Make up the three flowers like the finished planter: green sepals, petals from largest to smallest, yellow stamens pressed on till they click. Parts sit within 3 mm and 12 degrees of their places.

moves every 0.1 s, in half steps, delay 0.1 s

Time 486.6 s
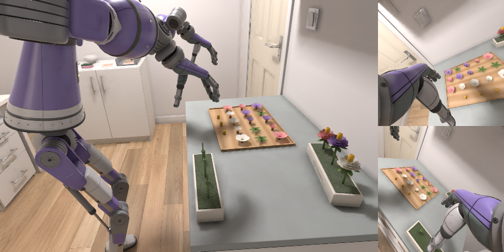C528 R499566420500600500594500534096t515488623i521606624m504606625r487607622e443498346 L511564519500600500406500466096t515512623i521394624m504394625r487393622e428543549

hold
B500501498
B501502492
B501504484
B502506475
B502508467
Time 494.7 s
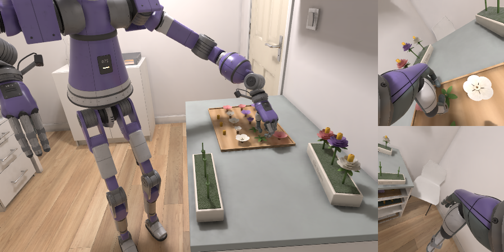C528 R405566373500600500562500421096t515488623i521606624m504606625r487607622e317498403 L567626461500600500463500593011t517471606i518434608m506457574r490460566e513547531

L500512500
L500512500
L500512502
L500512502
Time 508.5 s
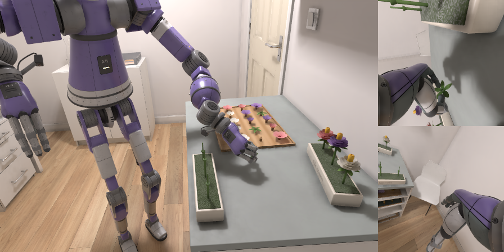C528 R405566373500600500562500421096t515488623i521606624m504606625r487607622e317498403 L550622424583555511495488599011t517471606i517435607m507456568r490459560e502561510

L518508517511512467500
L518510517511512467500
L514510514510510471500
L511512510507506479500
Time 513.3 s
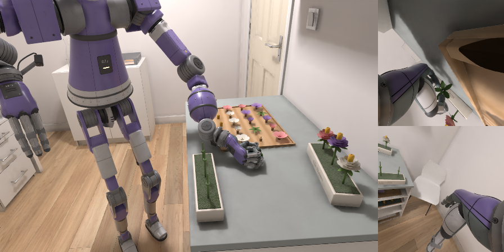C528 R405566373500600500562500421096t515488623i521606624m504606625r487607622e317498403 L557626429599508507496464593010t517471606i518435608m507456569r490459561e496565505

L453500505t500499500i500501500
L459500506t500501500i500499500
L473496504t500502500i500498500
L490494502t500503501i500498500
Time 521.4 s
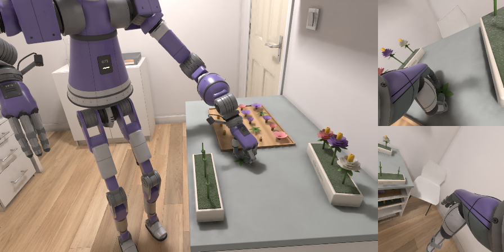C528 R405566373500600500562500421096t515488623i521606624m504606625r487607622e317498403 L541634430500600500438500578005t517468606i518438608m506457574r490460566e499565516

Li500505500
Li500505500
Li500505500
Li500505500
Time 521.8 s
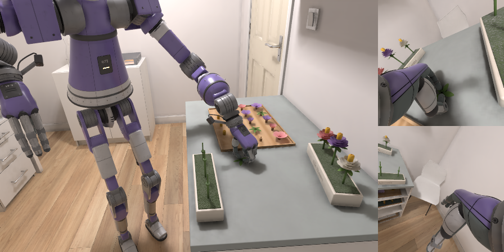C528 R405566373500600500562500421096t515488623i521606624m504606625r487607622e317498403 L541634430500600500438500578005t517470606i519444608m506457574r490460566e499565516

Lt500499500i500500499
Lt500496499i500501499m500500498r500500498
Lt501496498m500500497r500500497
L500498500t500497499m500500497r500500497
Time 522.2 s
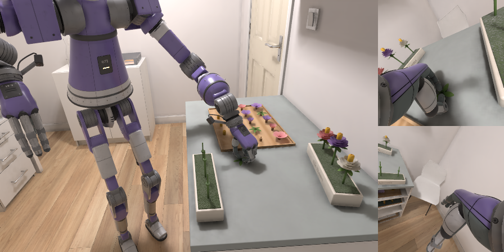C528 R405566373500600500562500421096t515488623i521606624m504606625r487607622e317498403 L541634431500600500438500578003t517469606i519446607m506457574r490460566e499565516

L500488500t500499500m500500497r500500497
L500476500i500502499m500500497
L499456496t500499500i500503499r500499498
L497440493
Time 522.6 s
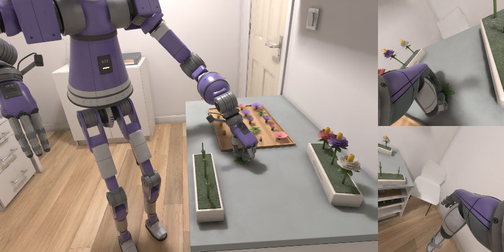C528 R405566373500600500562500421096t515488623i521606624m504606625r487607622e317498403 L541633431500600500438500578001t517468606i519446607m507456570r490460562e499564517

L489422482500498500500m500500499
L480412469500494500500t500498499i500501500
L471418453500492500500t500498500i500500501m500500506r500501505
L477454464t500496501i500500501
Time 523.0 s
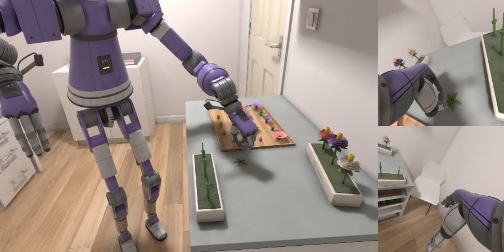C528 R405566373500600500562500421096t515488623i521606624m504606625r487607622e317498403 L539619428500600500437500577000t518467606i519449607m507457568r490459561e502562518

L490484482t500495501
Lt500495500
Lt500495500
L502504502t500502500i499494500
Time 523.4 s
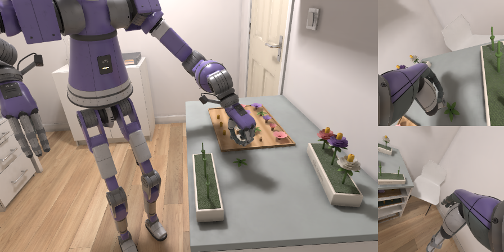C528 R405566373500600500562500421096t515488623i521606624m504606625r487607622e317498403 L535610422500600500435500576000t518461607i519448608m507457574r490460566e501562514

L505516507500504500500t500509500i498488500
L510534516500510500500t500511500i498488500
L514556526500516500500i499492500
L516568529500516500500t500504500
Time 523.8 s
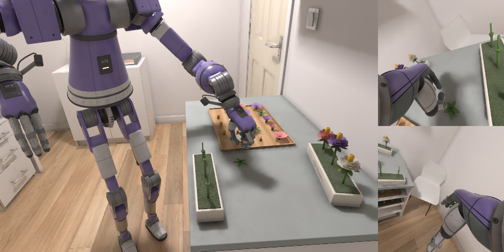C528 R405566373500600500562500421096t515488623i521606624m504606625r487607622e317498403 L536614424500600500437500578005t517468607i518438608m507457574r490460566e502562515

L511564520500512500500
L505548509
L500532502
L498518500
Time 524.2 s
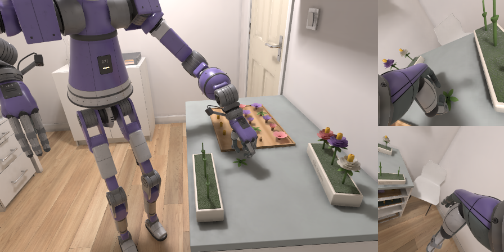C528 R405566373500600500562500421096t515488623i521606624m504606625r487607622e317498403 L539626428500600500444500583011t517472607i517435608m507457574r490460566e501563517

hold
L500502500
hold
hold
hold
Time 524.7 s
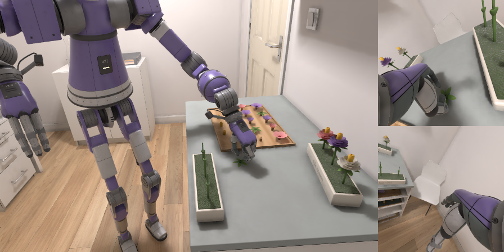C528 R405566373500600500562500421096t515488623i521606624m504606625r487607622e317498403 L539629428500600500444500583011t517472607i517435608m507457574r490460566e500564516

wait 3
L502506502
L502510502
L502512502
L502510502500502500500
L501512504
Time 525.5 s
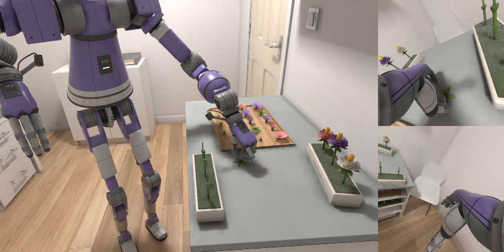C528 R405566373500600500562500421096t515488623i521606624m504606625r487607622e317498403 L539630428500600500444500583011t517472607i517435608m507457574r490460566e500564516

L501512504
L500512502
L500510500
L500510500
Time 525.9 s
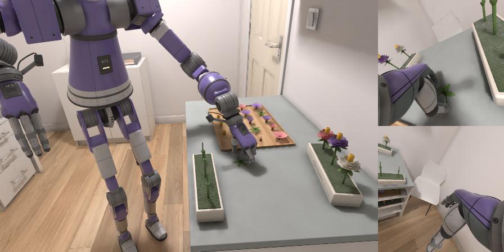C528 R405566373500600500562500421096t515488623i521606624m504606625r487607622e317498403 L539633429500600500445500583011t517472607i517435608m507457574r490460566e499564516

L500510500
L500508498
L500508498
L500500500
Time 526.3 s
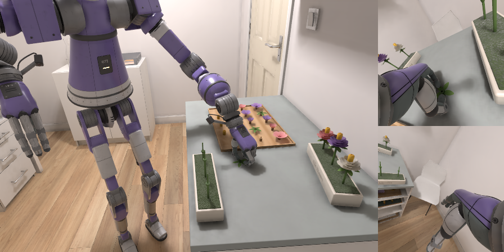C528 R405566373500600500562500421096t515488623i521606624m504606625r487607622e317498403 L539634429500600500445500583011t517472606i517435608m507457574r490460566e499564515

hold
L500500502
hold
hold
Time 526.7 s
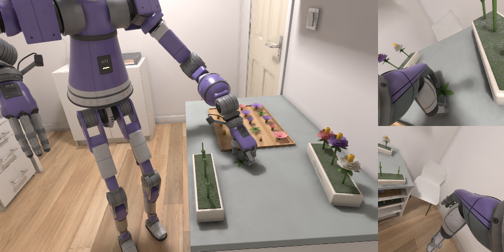C528 R405566373500600500562500421096t515488623i521606624m504606625r487607622e317498403 L539634429500600500445500583011t517472606i517435608m507457574r490460566e499564515

hold
L500500498
L498500498
L496502497t500497500i500503500
Lt500495500i500505500
hold
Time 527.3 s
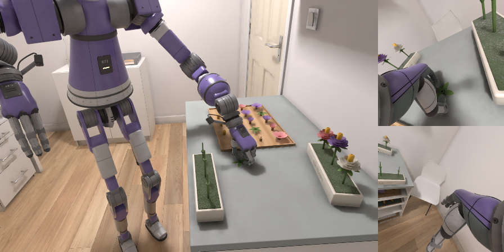C528 R405566373500600500562500421096t515488623i521606624m504606625r487607622e317498403 L539634429500600500445500583011t517472606i517435608m507457574r490460566e499564515

Li500505500
L500504500i500505500
Lt500504500
L500502502i500504501
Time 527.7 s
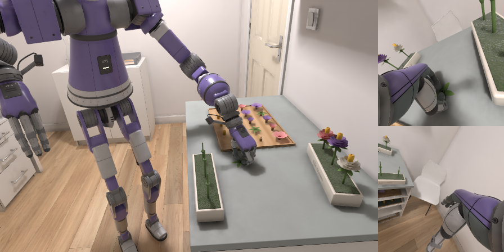C528 R405566373500600500562500421096t515488623i521606624m504606625r487607622e317498403 L539634428500600500445500583003t517467606i518442607m507457574r490460566e499565515

Li500504501
Li500504501
L500502500t500499500i500499500
Lt500496499i500501499m500500498r500500499
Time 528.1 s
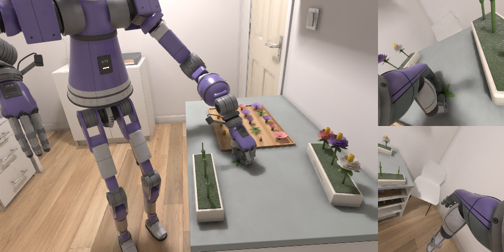C528 R405566373500600500562500421096t515488623i521606624m504606625r487607622e317498403 L539634428500600500445500583004t517471606i519447607m507457574r490460566e499565515

Lt501495499m500500497r500500497
Li501503499m500500497
Lt500497499m500500497r500500497
Lm500500497r500500497
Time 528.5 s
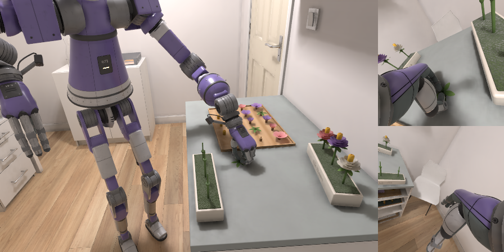C528 R405566373500600500562500421096t515488623i521606624m504606625r487607622e317498403 L539634428500600500445500583001t518467606i519446607m507456572r490460563e499565515

Lm500500497
Li500504498m500500497r500500497
hold
Lm500500497r500499498
